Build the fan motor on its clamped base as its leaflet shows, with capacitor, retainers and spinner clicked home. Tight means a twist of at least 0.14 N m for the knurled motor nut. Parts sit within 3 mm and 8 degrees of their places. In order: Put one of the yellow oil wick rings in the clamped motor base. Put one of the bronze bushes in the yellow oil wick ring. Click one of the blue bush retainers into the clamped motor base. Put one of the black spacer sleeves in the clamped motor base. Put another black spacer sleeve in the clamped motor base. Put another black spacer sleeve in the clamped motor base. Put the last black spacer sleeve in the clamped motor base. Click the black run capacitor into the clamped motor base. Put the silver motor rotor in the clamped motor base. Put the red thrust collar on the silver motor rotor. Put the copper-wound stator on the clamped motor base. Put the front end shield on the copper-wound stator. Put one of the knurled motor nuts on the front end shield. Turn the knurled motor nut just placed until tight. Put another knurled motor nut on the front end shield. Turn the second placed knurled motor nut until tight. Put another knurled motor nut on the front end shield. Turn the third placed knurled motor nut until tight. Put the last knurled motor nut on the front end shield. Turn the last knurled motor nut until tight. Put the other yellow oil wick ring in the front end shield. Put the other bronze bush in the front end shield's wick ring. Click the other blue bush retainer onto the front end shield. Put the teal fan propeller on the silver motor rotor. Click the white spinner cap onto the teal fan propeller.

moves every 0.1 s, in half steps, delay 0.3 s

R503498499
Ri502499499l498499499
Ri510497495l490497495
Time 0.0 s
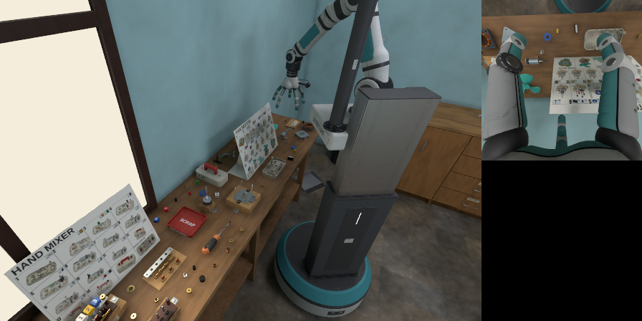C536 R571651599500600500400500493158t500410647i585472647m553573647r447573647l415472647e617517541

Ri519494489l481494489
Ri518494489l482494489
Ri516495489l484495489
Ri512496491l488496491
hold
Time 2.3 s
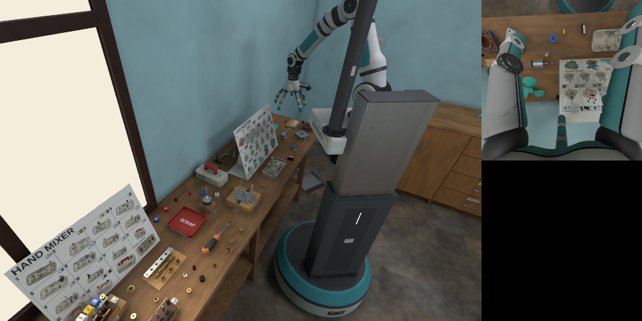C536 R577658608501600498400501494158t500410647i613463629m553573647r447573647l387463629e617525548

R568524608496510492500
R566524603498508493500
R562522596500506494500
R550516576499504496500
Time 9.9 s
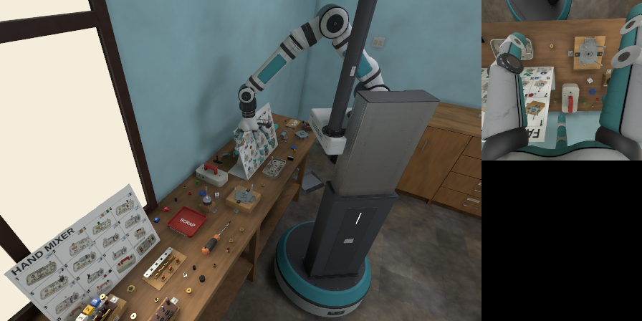C536 R516668509512599493401511492158t500410647i613463629m553573647r447573647l387463629e583534512

hold
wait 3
R501498503
hold
hold
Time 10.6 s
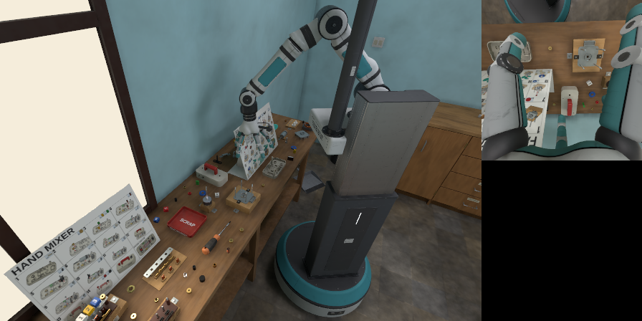C536 R517670508511599493401511492158t500410647i613463629m553573647r447573647l387463629e582535512

hold
R490500480
R475500455
R461498429
R450498411
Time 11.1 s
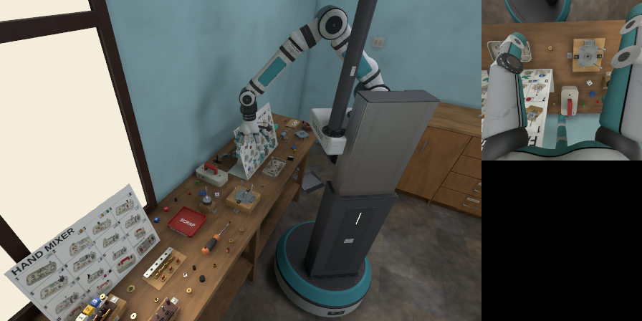C536 R517670508511599493401511492158t500410647i613463629m553573647r447573647l387463629e582535512

R443498400
R437498394
R437498389
R438500392
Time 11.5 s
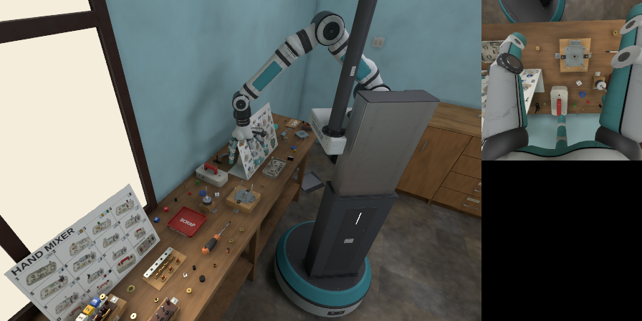C536 R508670494512599493401511492158t500410647i613463629m553573647r447573647l387463629e578540505

R440498397
R445498407
R460498427
R473498450
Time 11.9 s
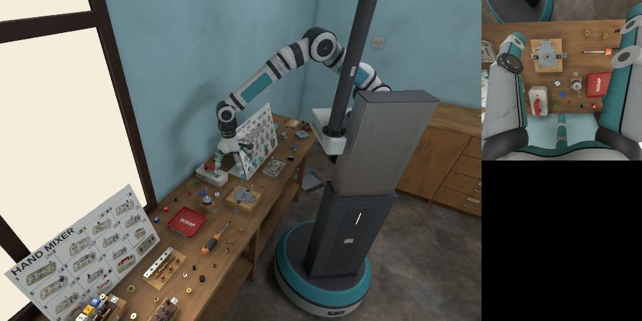C536 R493670469512599494401511492158t500410647i613463629m553573647r447573647l387463629e570552494

R487498476
hold
hold
hold
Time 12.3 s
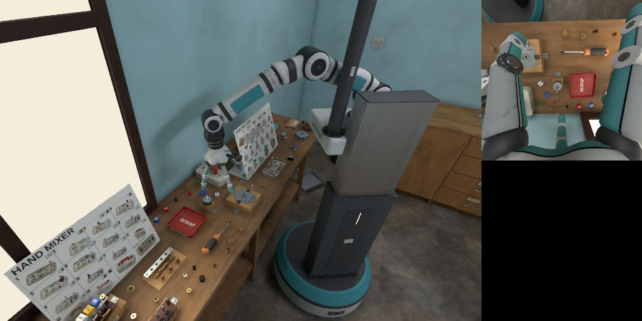C536 R483670452512599494401511492158t500410647i613463629m553573647r447573647l387463629e564565486

R501498503
hold
R507498515500504500500
R521498537500510500500
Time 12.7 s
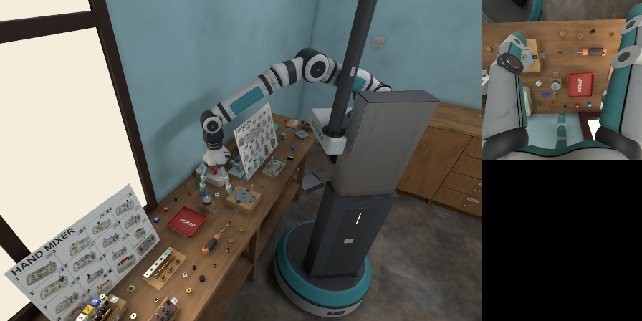C536 R483670451512599493401511492158t500410647i613463629m553573647r447573647l387463629e564565485

R537496566500522500500
R551496592501536503500
R562496608501546503500
R567498618500556500500
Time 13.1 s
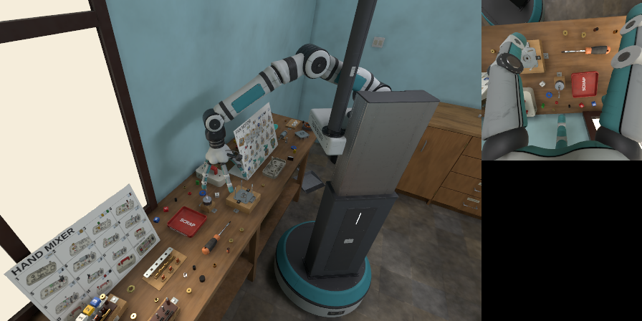C536 R485670456511599493401511498158t500410647i613463629m553573647r447573647l387463629e565562487

R568498621500560500500
R570498622500560500500
R567498618499558497500
R565498613499550497500
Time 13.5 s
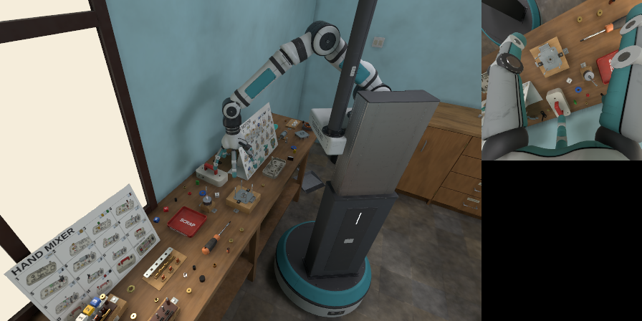C536 R499670481506599489407510536158t500410647i613463629m553573647r447573647l387463629e573546499

R556498595501538498500
R541498571501526498500
R526500543500514500500
R511500517
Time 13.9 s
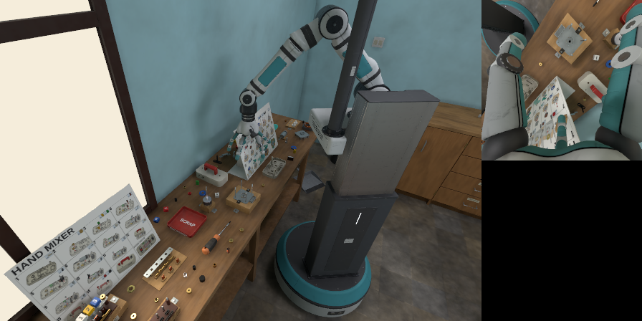C536 R513670506502599486429511570158t500410647i613463629m553573647r447573647l387463629e583535511

R503498503
R502498501501500498500
hold
hold
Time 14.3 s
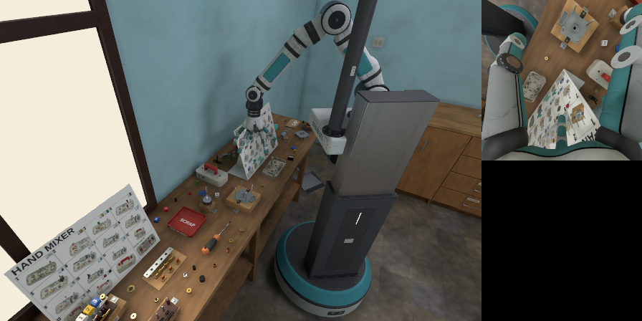C536 R518670514500599486436511576158t500410647i613463629m553573647r447573647l387463629e586532516

B500501502
R501498498 B498504509
R501498498 B495508519
B493512528
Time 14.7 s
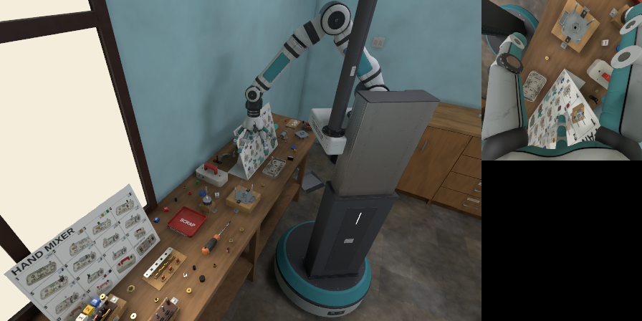C536 R518670514501599486437511576158t500410647i613463629m553573647r447573647l387463629e586532516

B491516537
B489519546
B487522554
B485525561
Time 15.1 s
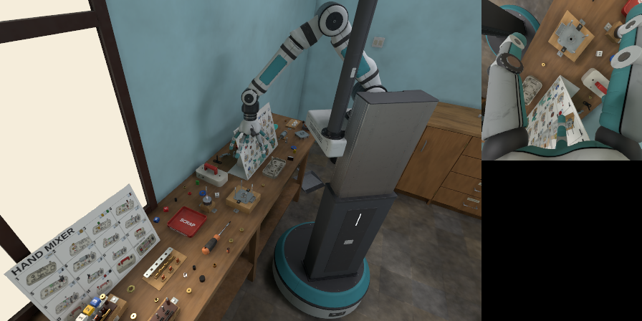C536 R513670503502599486432512572158t500410647i613463629m553573647r447573647l387463629e582533511

B484527567
B482529572
B481530575
B481531577
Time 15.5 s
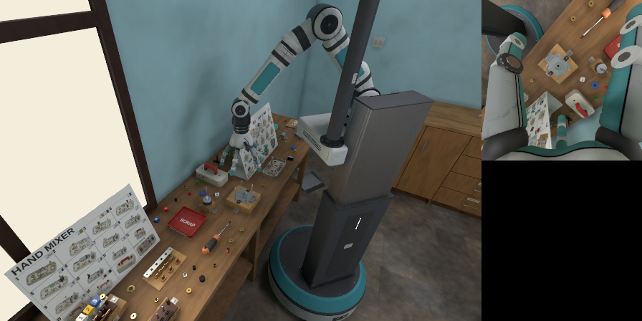C536 R504670473504599487420512559158t500410647i613463629m553573647r447573647l387463629e571533494

B481532578
B480532578
B480531577
B481530575
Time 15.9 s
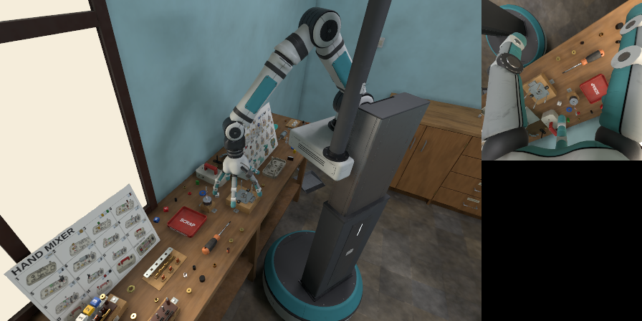C536 R500670431507599488408512539158t500410647i613463629m553573647r447573647l387463629e561532469

B483529571
B484526565
B486524559
B488521552
